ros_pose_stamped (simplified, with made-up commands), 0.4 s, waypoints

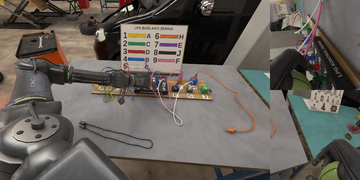R 494 -395 1037, 3 17 -98, 98 -17 0, 12, tips 15 28 124, 15 66 125, 6 44 74, -10 40 66, -21 39 60. L 537 345 886, 69 35 -63, -47 88 -4, 0, tips 15 -37 124, 16 -59 125, 7 -45 63, -10 -43 56, -22 -42 51. Base. Head 39 45. Camera 85 51 1375, 55 44 -71, 63 -78 0
right_pose: {position: {x: 0.4942, y: -0.3947, z: 1.0370}, orientation: {x: -0.763, y: -0.640, z: -0.068, w: 0.054}}
right_gripper: {position: 0.0118}
right_thumb: {thumb_x: 0.0148, thumb_y: 0.0278, thumb_z: 0.1241}
right_index: {index_x: 0.0151, index_y: 0.0656, index_z: 0.1253}
right_middle: {middle_x: 0.0062, middle_y: 0.0436, middle_z: 0.0744}
right_ring: {ring_x: -0.0100, ring_y: 0.0400, ring_z: 0.0661}
right_little: {little_x: -0.0213, little_y: 0.0387, little_z: 0.0595}
left_pose: {position: {x: 0.5372, y: 0.3452, z: 0.8862}, orientation: {x: -0.229, y: 0.874, z: 0.089, w: 0.419}}
left_gripper: {position: 0.0000}
left_thumb: {thumb_x: 0.0149, thumb_y: -0.0370, thumb_z: 0.1236}
left_index: {index_x: 0.0156, index_y: -0.0594, index_z: 0.1253}
left_middle: {middle_x: 0.0066, middle_y: -0.0445, middle_z: 0.0630}
left_ring: {ring_x: -0.0103, ring_y: -0.0430, ring_z: 0.0555}
left_little: {little_x: -0.0221, little_y: -0.0417, little_z: 0.0507}
base: {forward: 0.0000, left: 0.0000, turn_left: 0.000}
head: {pan: 0.680, tilt: 0.790}

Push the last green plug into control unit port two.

right_pose: {position: {x: 0.4938, y: -0.3947, z: 1.0372}, orientation: {x: -0.763, y: -0.640, z: -0.068, w: 0.054}}
right_gripper: {position: 0.0115}
right_thumb: {thumb_x: 0.0147, thumb_y: 0.0279, thumb_z: 0.1241}
right_index: {index_x: 0.0144, index_y: 0.0661, index_z: 0.1248}
right_middle: {middle_x: 0.0061, middle_y: 0.0436, middle_z: 0.0746}
right_ring: {ring_x: -0.0101, ring_y: 0.0408, ring_z: 0.0658}
right_little: {little_x: -0.0211, little_y: 0.0386, little_z: 0.0595}
left_pose: {position: {x: 0.5375, y: 0.3458, z: 0.8882}, orientation: {x: -0.228, y: 0.874, z: 0.090, w: 0.420}}
left_thumb: {thumb_x: 0.0170, thumb_y: -0.0499, thumb_z: 0.1186}
left_index: {index_x: 0.0186, index_y: -0.0444, index_z: 0.1192}
left_middle: {middle_x: 0.0066, middle_y: -0.0445, middle_z: 0.0650}
left_ring: {ring_x: -0.0103, ring_y: -0.0430, ring_z: 0.0585}
left_little: {little_x: -0.0221, little_y: -0.0417, little_z: 0.0537}
